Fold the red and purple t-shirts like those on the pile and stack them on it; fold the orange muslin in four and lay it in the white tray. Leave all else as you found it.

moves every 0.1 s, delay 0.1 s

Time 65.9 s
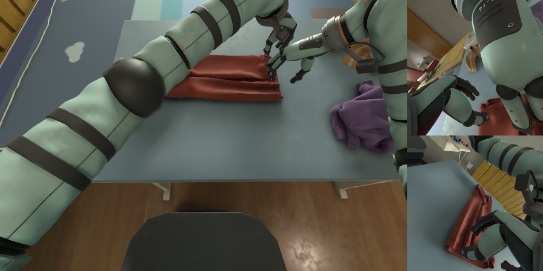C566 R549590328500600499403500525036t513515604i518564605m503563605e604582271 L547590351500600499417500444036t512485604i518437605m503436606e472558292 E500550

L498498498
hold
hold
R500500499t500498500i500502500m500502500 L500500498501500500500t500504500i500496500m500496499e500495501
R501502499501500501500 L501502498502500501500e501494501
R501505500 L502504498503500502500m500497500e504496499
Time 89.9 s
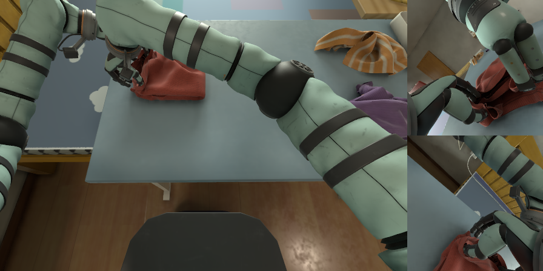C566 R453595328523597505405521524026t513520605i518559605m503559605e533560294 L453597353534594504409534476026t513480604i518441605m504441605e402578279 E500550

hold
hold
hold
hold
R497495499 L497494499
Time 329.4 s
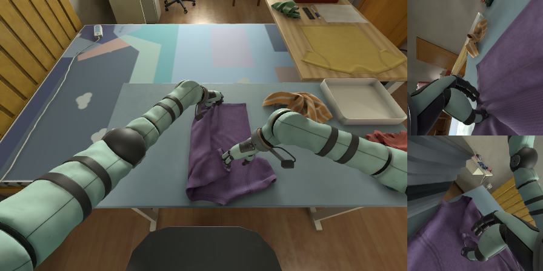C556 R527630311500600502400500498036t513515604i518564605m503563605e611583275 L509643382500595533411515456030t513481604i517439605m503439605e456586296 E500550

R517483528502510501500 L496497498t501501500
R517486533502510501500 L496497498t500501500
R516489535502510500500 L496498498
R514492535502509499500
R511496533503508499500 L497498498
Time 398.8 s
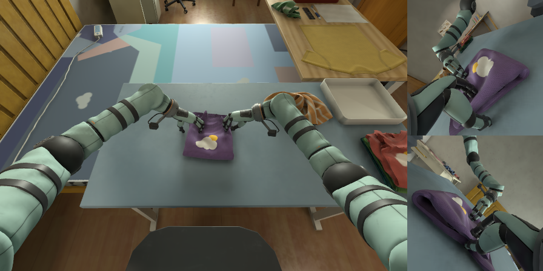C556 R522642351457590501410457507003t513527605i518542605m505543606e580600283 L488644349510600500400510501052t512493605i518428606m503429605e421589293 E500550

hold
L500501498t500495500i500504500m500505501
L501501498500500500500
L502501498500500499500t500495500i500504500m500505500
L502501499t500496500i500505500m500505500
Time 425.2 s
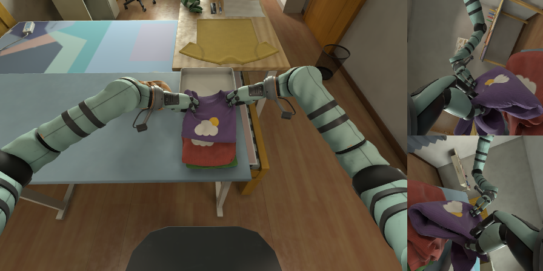C556 R521609353457583536410461480002t513527605i518542605m505543606e592596281 L490610346537583541408538507002t513472605i518458605m504457606e400587283 E500550

R500514511494500499500 L500514511494500500500
R500515509493501500500 L500515509492500500500
R500515507492501500500 L500516507492500500500
R500514505491500500500 L500515505491500500500
R500512504490500500500 L499512504490499500500
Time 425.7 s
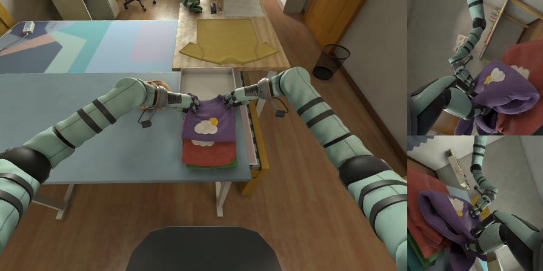C556 R521619358457587524410460486002t513527605i518542605m505543606e586594286 L490619352538588529408539503002t513472605i518458605m504457606e407589286 E500550

R500510502492500499500 L500509502492499500500
R500506500495500499500 L500506500495500501500
R500502499 L500502499497500501500
R500499499499501500500
hold
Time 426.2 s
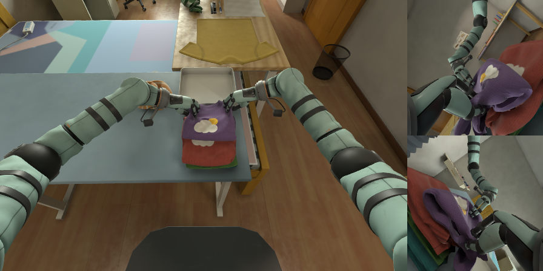C556 R521623359457589515410459490002t513527605i518542605m505543606e583593288 L490623353537591519408538498002t513472605i518458605m504457606e410589287 E500550

hold
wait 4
R502498499500500499500t503534484i497480490m499488493 L498499499t503469486i496521489m500510494
R503498499500500497500t502523491i498491495m499497496 L495499499500500501500t502480492i498510495m499502497
R504498498500500497500t500502498i499508500m499511500 L494499499500500502500t500499498i499492500m499488499
R505498498500500497500t500489499i500520500m499518499 L495498499500500503500t500512500i500483500m498482500
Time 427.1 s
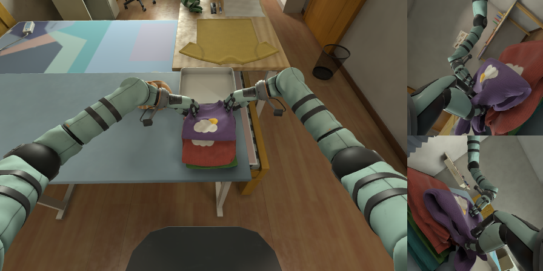C556 R522623359460590515408461491003t513528605i517543606m505545606e584592289 L489624353536591519407537498003t513472605i518457606m505456606e409588287 E500550

R505498499500501497500t500485499i501519499m499515499 L495498499t500516500i501481499m499485499
R505498499500501497500t500484500i501517498m499513499 L494498499500499502500i501482499m500487500
R504499499500500498500t500493500i500507499m499506500 L494498498499499502500t500507500i500491500m500494500
R504498499500500498500i500502500 L494498498499500503500t500501500i500498500
R504498499500500497500i500499501 L494499499
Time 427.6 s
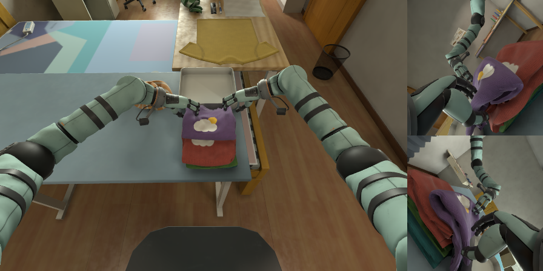C556 R525623359464592515407465492037t513514604i518565604m503564605e586591289 L486623352532593519406533496038t512486604i518435605m503436605e407586288 E500550

R505499499499500497500 L494499499500499502500
R505499499499501498500 L494498499499499503500
R505499499500501498500 L495498499499500503500
R505499498500500498500 L495499499499500502500
R505499498499500498500 L494499499499500502500
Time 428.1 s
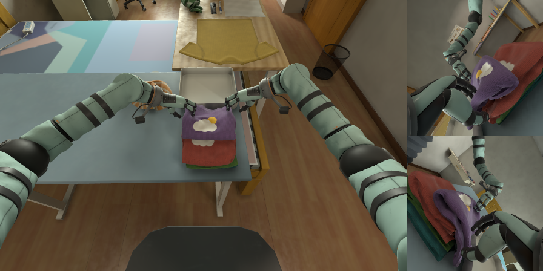C556 R528623359469594514405469493037t513515604i518564605m503564605e587590289 L483624352527595518404529495036t513485604i518436605m503436605e405584288 E500550

R504499499499500497500 L493499499499500502500
R505499499500501497500 L493498499499499503500
R505499499500501498500 L494498499
R505499499499500498500 L494498499500500502500
R505499499499500498500 L494499499499500503500
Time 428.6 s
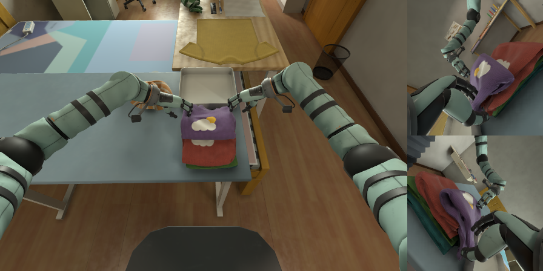C556 R531624359473595513404474494037t513515604i518564605m503564605e589589289 L479624352523596516403525494036t513485604i518436605m503436605e403583288 E500550

R505499499500500498500 L494499499
R503499499500500498500 L496499499
hold
hold
hold
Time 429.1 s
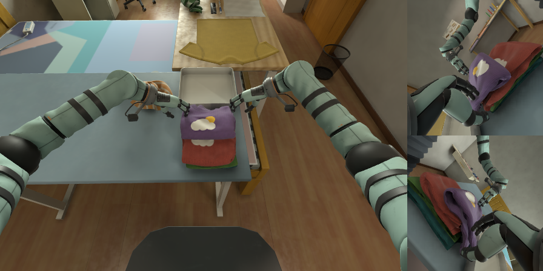C556 R532624359476596513403476494037t513515604i518564605m503564605e589588289 L477624353521597515403522494036t513485604i518436605m503436605e403582288 E500550

R503494497500501501500 L497494498500499500500
R506489495499503503500 L493489496499497498500
R509484492497505504500 L490484494498496496500
R510481490497506505500 L488481492497495495500
R507483487498508506500 L491483489498493494500
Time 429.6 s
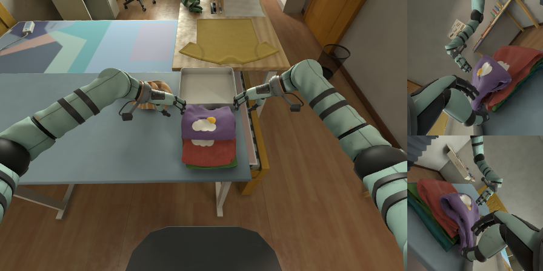C556 R536618356472595512404471501037t513515604i518564605m503564605e595588285 L473618350525596514404527487036t513485604i518436605m503436605e397580285 E500550

R503487483498510507500 L496487486499492493500
R501489478498512507500 L499489483499491493500
R499491475499512507500 L500491480499489493500e482499482
R497492473499512507500 L501492477500489492500e481499480
R495494471499512507500 L502494475500489492500
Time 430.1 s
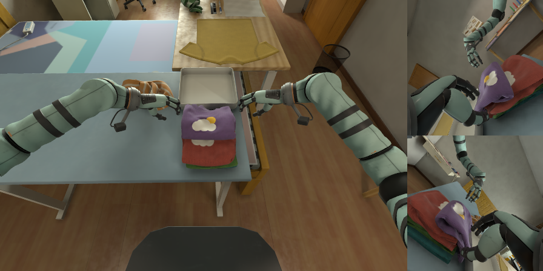C556 R536613345463591517411460523037t513515604i518564605m503564605e606594271 L472613341534592519413539470036t513485604i518436605m503436605e387579275 E500550

R495495471499512507500 L503496475500489493500
R495496473499512507500 L503496476500490493500
R494498475500512507500 L504497477501490492500
R493499476501512507500 L506499479501490493500
R491500478502512506500 L507501481503490494500
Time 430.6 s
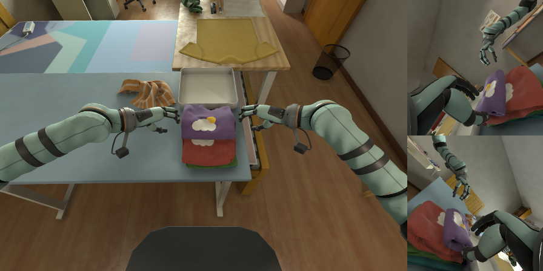C556 R533611331457586526425450543037t513515604i518564605m503564605e611600254 L475611329542587527427550454036t513485604i518436605m503436605e381584263 E500550

R489502479503512506500 L509502483504489494500
R486505480504512506500 L512504485505489494500
R485506482505512505500 L514506486505489495500
R485506485505511505500 L514507487504489495500
R487506487504509504500 L513507490504491496500
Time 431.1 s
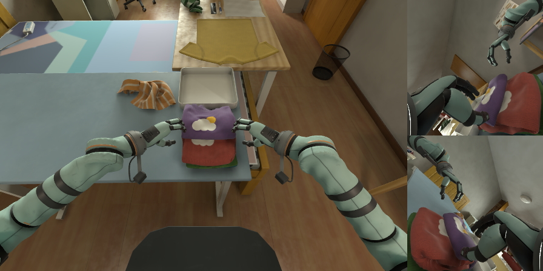C556 R525614322456579542442439554037t513515604i518564605m503564605e599614236 L481614322544579542443561444036t513485604i518436605m503436605e395608244 E500550

R489506490502507503500 L510505492503494497500
R492504494501505502500 L507503495502496498500
R496501497501503501500 L504502497501497499500
hold
R500499499
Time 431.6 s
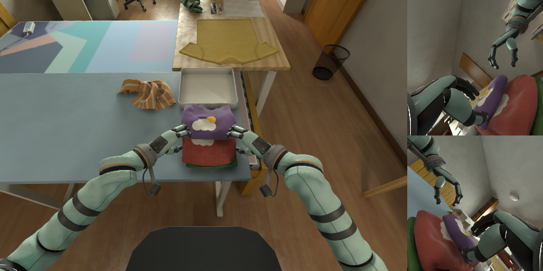C556 R522616320457577547449436557037t513515604i518564605m503564605e590619228 L485616321543577548450564442036t513485604i518436605m503436605e403616237 E500550

hold
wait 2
R499500501t500496500i500504500m500504500 L501500501501500500500t500504500i500496500m500496500
R499501502501500501500 L502502503
R499503504502500502500t500497500 L503504505501500499500
R498504507502500502500 L503506507502500498500
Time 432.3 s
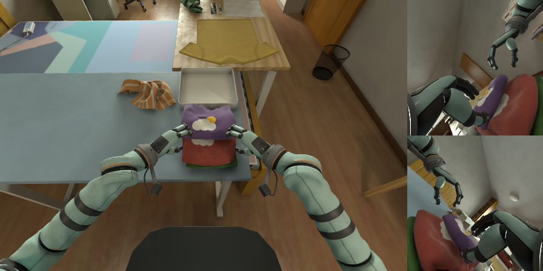C556 R522617321456576548449435556043t513512604i518567605m503567605e591619228 L485617322543576549450565443042t512488604i518433605m503433605e404616237 E500550

R498505509502500502500 L503507509503500498500
R498506510503500502500 L503508510503500498500
R499507511503500502500 L502508511503500497500
R500507511503500502500e501499508 L501507511502500497500
R500505510e500499509 L500506510501500499500
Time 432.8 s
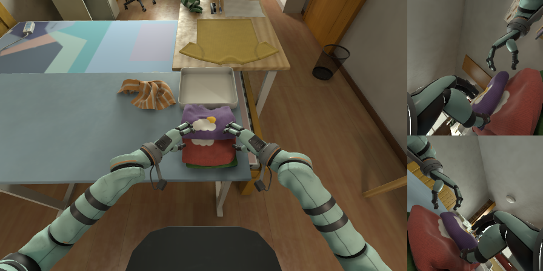C556 R521621327453572551452430553044t513511604i518568605m503568605e591618233 L487622328546571552453570446044t512489604i518433605m503432605e405616240 E500550

R499504509 L500504509
R500503507 L500503507
R500501505 L500502505
hold
hold
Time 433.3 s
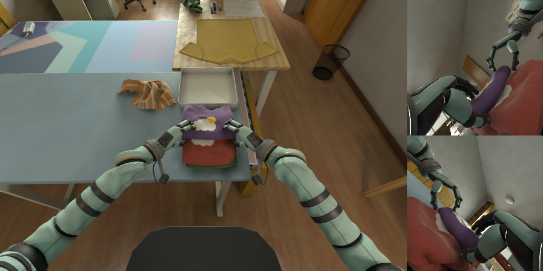C556 R520623331452571552452429552044t513511604i518568605m503568605e592618236 L487625332547571553453570447044t512489604i518433605m503432605e406616243 E500550

hold
R499499500t500506500i500495500m500495500 L501499500t500494500i500505500m500505500
R498500501 L502500501
R498500502i500495500m500495500 L502500502t500494500i500505500m500505500
R498500502t500504500i500495500m500495500 L502500502t500496500i500505500m500505500
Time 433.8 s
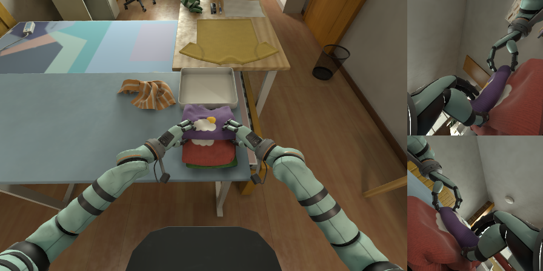C556 R520624332452571552452429552034t513516604i518563605m503563605e591618237 L487625333547571553453570447034t512484604i518437605m503437605e406616244 E500550

R498500501t500504500i500495500m500495500 L502501501t500496500i500505500m500505500
R498500501i500495500m500495500 L502501501t500496500i500505500m500505500
R498500501t500504500i500495500m500495500 L502500501t500496500i500505500m500505500
R498500501t500504500i500495500m500495500 L502500501t500496500i500505500m500505500
R498500501t500504500i500494500m500495500 L502500501t500496500i500505500m500506500
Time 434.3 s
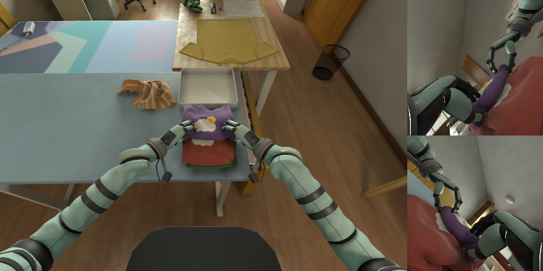C556 R519625333452571552452429552022t513521605i518556606m503556605e590618238 L488626334547571553453570447022t513479605i518444605m503444606e408616245 E500550

R498501501t500504500i500494500m500495500 L502500502t500495500i500505500m500506500
R498501501t500504500i500494500m500495500 L502500502i500505500m500506500
R498500502t500504500i500494500m500495500 L502500501t500495500i500505500m500506500
R497500502t500505500i500494500m500494500 L502501501t500495500i500505500m500506500
R498500501t500505500i500494500m500494500 L502501501t500495500i500506500m500506500
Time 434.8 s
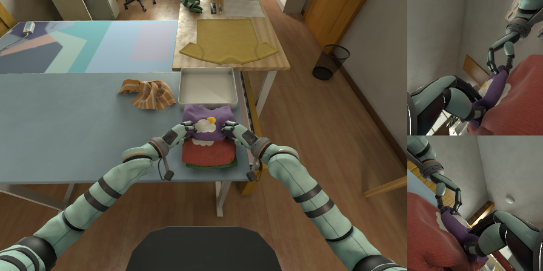C556 R517626334452571552452429552010t513526605i518548606m503549606e589619239 L490627335547571553453570447009t513473605i518451606m503452606e409616246 E500550

R499500501t499506500i500493500m500494500 L501500501t500494500i500506500m500506500
R499499500t499506499i500493498m500494499 Lt500494499i500507499m500507499
Rt500508499i499492498m500493499 Lt500492499i500508498m500507499
Rt500504499m500493499 Lt500496499m500507499
Rt501512497i499493498m500496498 Lt501484495i498509496m501506496
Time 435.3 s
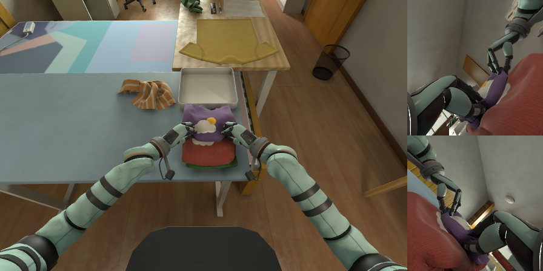C556 R517626335452571552452429552004t513526606i518542606m503543607e589619240 L490627336547571553453570447004t513473606i519457606m503458607e409616247 E500550

Rt502524491i498486493m501493495 Lt502472489i497516493m501510494
Rt504534485i497479489m501490493 Lt504464483i497521490m502513492
Rt504535483i496478488m501488493 Li497522489
hold
Lt505465483
Ri496479488
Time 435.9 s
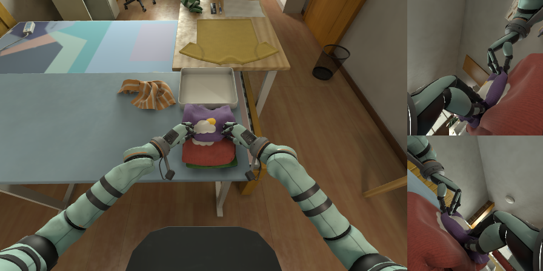C556 R517626335452571552452429552002t513527605i518541605m507544606e589619240 L490627336547571553453570447001t512472606i518458605m502458607e409616247 E500550

hold
hold
hold
R500499500
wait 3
R500497498 L500497498
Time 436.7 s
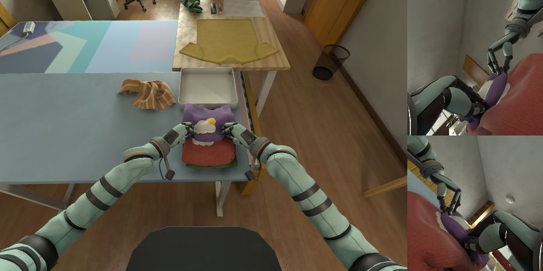C556 R517626335452571552452429552002t513528605i519541605m508544606e589619240 L490627336547571553453570447001t512471606i518458605m502458607e409616247 E500550

R500495497 L500495497
R500495496 L500494496
R500495496 L501494496
R500494496 L501494496
R499494496 L500494497
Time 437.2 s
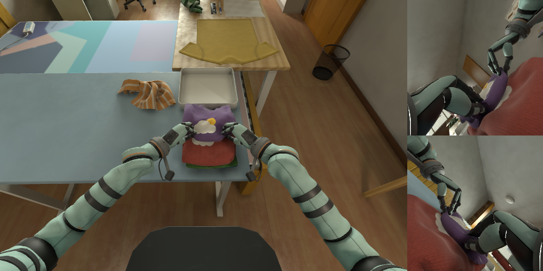C556 R517624333453571552452430552002t513528605i519541605m508544606e589619238 L490625334547571553453570447001t512471606i518458605m502458607e409617246 E500550

R499495496 L500494497
R500495497 L500494496
hold
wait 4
L500498499
hold
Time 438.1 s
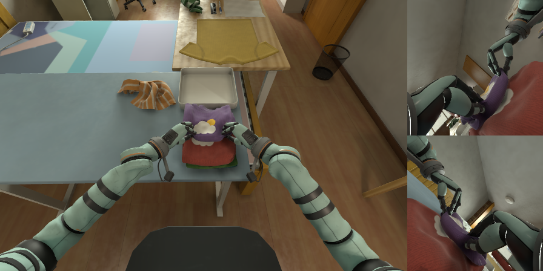C556 R517623332452571552452429552002t513528605i519541605m508544606e588619238 L490623333547571553453570447001t512471606i518458605m502458607e409617245 E500550

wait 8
R500498497 L499498497
R500497495 L499497495
R500496493 L500496493
R500496492 L500496491
R500497490 L499496489
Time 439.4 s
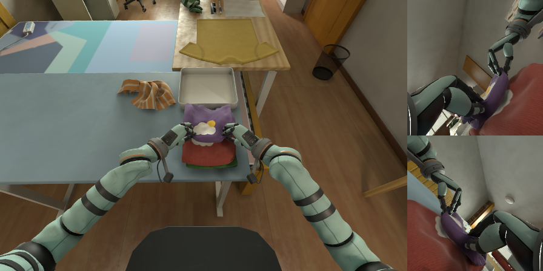C556 R517622330453571552452430552002t513528605i519541605m507544606e588620235 L490623331547571553453570447001t512471606i518458605m502458607e409617243 E500550

R500497489 L499496488
R500497489 L500497488
R500497488 L500497488
R500498488 L500498487
R500499488 L500498487
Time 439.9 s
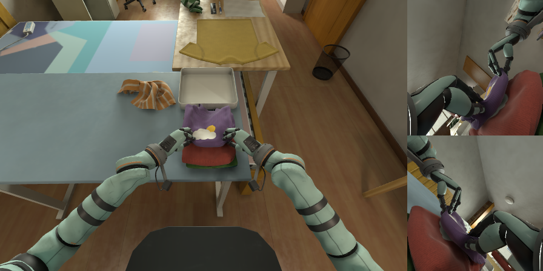C556 R517621325453571552452429552002t513528605i519541605m507544606e588620230 L490622325547571553453570447001t512471606i518458605m502458607e408618237 E500550

R500499488 L500499487
R500499488 L500500488
R500500488 L500501488
R500501488 L501500487
R500501487 L500500487
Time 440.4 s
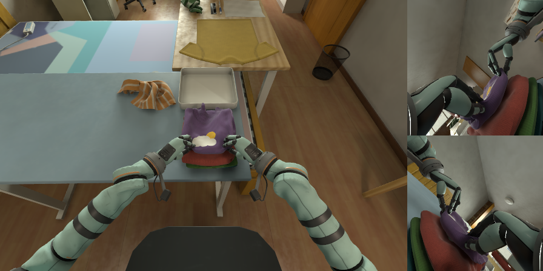C556 R517622319453571552452430552002t513528605i519541605m507544606e588620224 L490622319547571553453570447001t512471606i518458605m502458607e409619230 E500550

R500500487e498499487 L500501488
R499501489 L500501489
R499501490 L500501490
R500501492 L500501492
R500500494 L500500494
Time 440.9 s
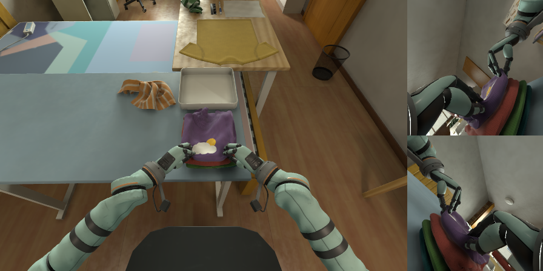C556 R517623313453571552452429552002t513528605i519541605m507544606e588619218 L490623313547571553453570447001t512471606i518458605m502458607e409619225 E500550

hold
hold
hold
Rt503533484i496479489m497488493 Lt504465483
R500499499t502523491i498489495m496496496 L500499499t503476490i498509495m502504496
Rt500501498i499510500m497512500 Lt501500498i500491500m500487499
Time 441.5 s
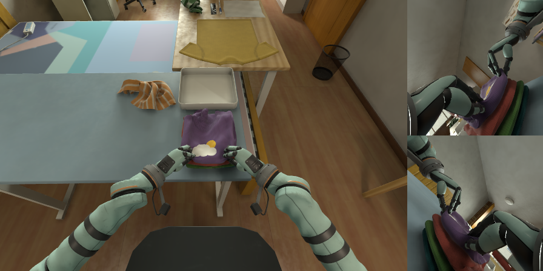C556 R517623312453571552452429552002t513528605i519541605m504544606e588619218 L490624312547571553453570447001t512471606i518458605m502458607e409618224 E500550

R501499499t500485499i500526501m501520500 Lt500517499i500477500m500478499
Rt500481499i499524499m501522499 L500499499t500522500m501476500
R500499499t500480500i498521499 Lt500521499i500480499m501484499
Rt500491500i498509499 Lt500509499i500491499
Ri499503500m500502500 Lt500502499
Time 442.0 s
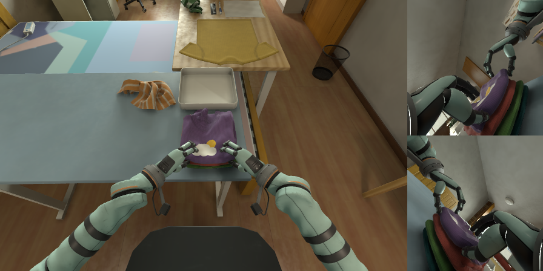C556 R517624312453571552452429552044t513511604i518567605m504567605e589619218 L490624312547571553453570447044t513490605i518434605m503433606e409618224 E500550

Rt500501500 Lt500499500
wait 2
L500499499
R500499499
L500500499
R501500499
L499499498
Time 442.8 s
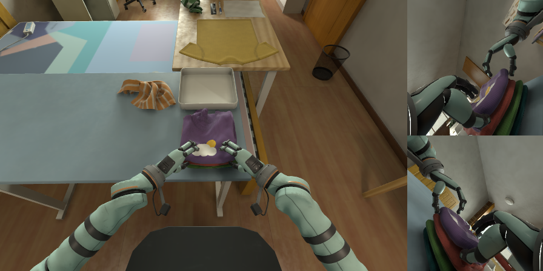C556 R518624312452571552452429552045t513511604i518568605m504568605e589619217 L490624312547571553453570447046t513490604i518432605m503432605e409618224 E500550

L499499498
R500499498
R500500498 L500500499
hold
hold
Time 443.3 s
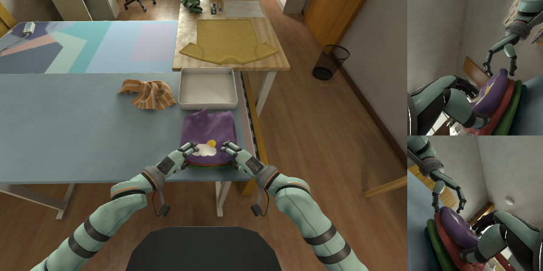C556 R518625312452571552452429552045t513511604i518568605m504568605e589618217 L490625312547571553453570447046t513490604i518432605m503432605e408618224 E500550

R500499499 L500499499
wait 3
R503496497500499500500 L496497497500502500500
R507494495499497500500 L492494495500503501500
R511493493499495499500 L488492493499505501500
R514491492499492498500 L486491492498507501500
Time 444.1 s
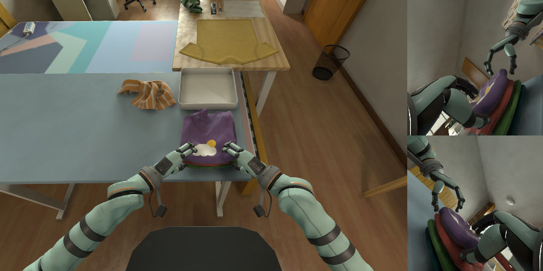C556 R520623311451572550450430551045t513511604i518568605m504568605e596615218 L487624310548572551451570448046t513490604i518432605m503432605e401615226 E500550

R514489495498490498500 L486489495498510502500
R513488499498488498500 L487488499498512503500
R511488502498486497500e548456543 L488488502498514503500
R510489504498485497500e544446549 L489488504498515503500
R511490506498486497500e533448545 L490488506498514503500
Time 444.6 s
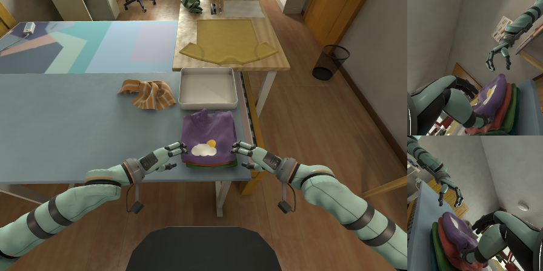C556 R526618309445575536437434541045t513511604i518568605m504568605e621594238 L480618309554576537437565458046t513490604i518432605m503432605e380593245 E500550

R511490508498487496500e515470528 L492489505498514502500
R507490506498486497500e501493515 L494490504498515502500
R504491503498485498500e496501513 L495491505499514503500
R501494503498486498500 L496494505499514504500
R499495503499486497500 L499495503499515504500
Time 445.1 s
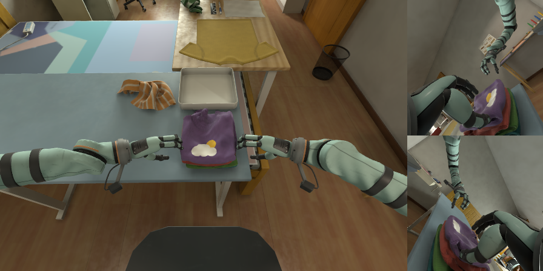C556 R531614312443580519424440525045t513511604i518568605m504568605e623587248 L477614311557579521425561474046t513490604i518432605m503432605e376559270 E500550

R498496502499486497500 L502496502499515504500
R497497502499486497500 L504497501499515504500
R495497501500487497500 L505497501499513503500
R495497501500489497500 L505498500499512503500
R495498500500492498500 L504499500499509503500
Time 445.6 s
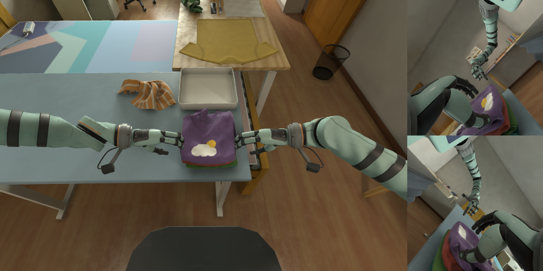C556 R529613313444583504417444505045t513511604i518568605m504568605e620586258 L478613312556583505418556493046t513490604i518431605m503432605e385544284 E500550

R496498499500495499500 L504498500500506502500
R498498499500497499500
hold
hold
R500499499
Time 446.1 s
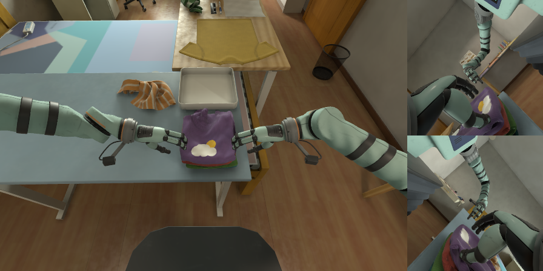C556 R528613313446584500416446499045t513511604i518568605m504568605e618586261 L479613312554584501416554499046t513490604i518431605m503432605e388542287 E500550

hold
Lt513493501i500492500m500497501
Lt535477495i502476496m500482502
Lt545457482i503457484m500462497
Lt534443467i504459479m500449485
Lt500440461i503475484m500458480
Lt488459471i501490492
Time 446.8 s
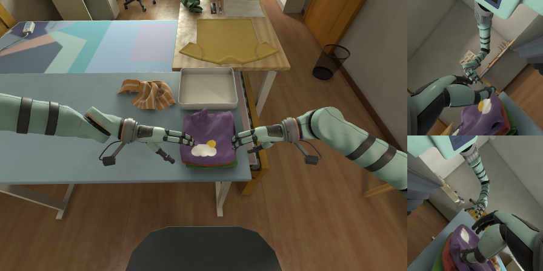C556 R528613313446584500416446499045t513511604i518568605m504568605e618586261 L479613312554584501416554499044t562444584i521389590m503387600e388542287 E500550

Lt486478484i501494494m500491491
Lt495493494m500496496
Lt497498499
Rt513505501i500509500m500504501
Rt535524495i502523496m500517502 Lm500499499
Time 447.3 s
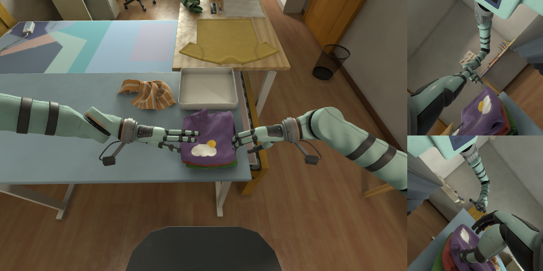C556 R528613313446584500416446499045t513511604i518568605m504568605e618586261 L479613312554584501416554499025t548413562i522380582m503371586e388542287 E500550

Rt545544481i503541485m500538497 Lm500499498
Rt533558466i504539481m500551484
Rt506557461m500543480
Rt489540471i502512491 Lm500499498
Rt487521486i501507493m500510490 Lm500499498
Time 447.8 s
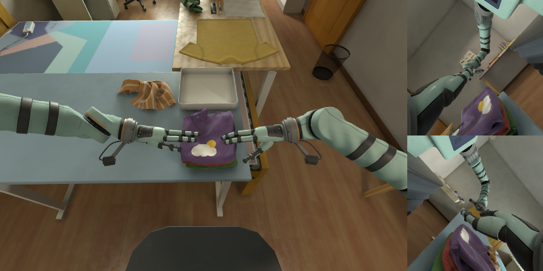C556 R528613313446584500416446499033t560573571i522614588m503623592e618586261 L479613312554584501416554499024t546413562i522380582m503372587e388542287 E500550

Rt495507495i500505495m500503497
Rt496503499m500500499 L500499499
R499500501t497502500m500500499 L501500501
R499502504i500500499m500501498 L501502504
R498505507 L502505507
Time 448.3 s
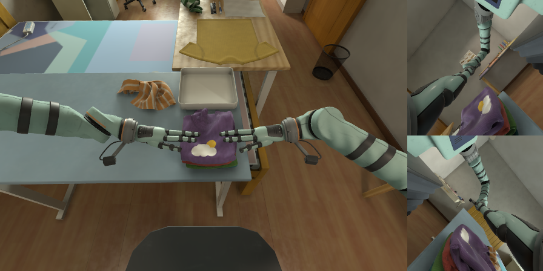C556 R527613313446584500416446499024t548587562i522621582m503627587e618587262 L479613313554584501416554499024t546413562i523380582m503373588e389542287 E500550

R497507510 L502507510
R497509512 L502509511
R497511512 L503511512500500500500
R497511511 L503511512
R497511511 L502511511
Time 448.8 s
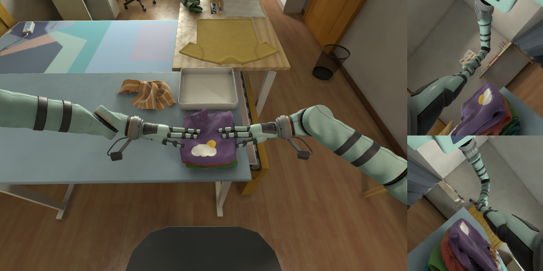C556 R526619320445584499416445499024t547587562i522620581m503629586e613591266 L481619319555584500416555499024t546413562i523380582m503373588e393547291 E500550

R498512510 L502512510
R498513509500501500500 L502513509
R498513509 L502513508
R498513508 L502513508
R498514507 L501514507
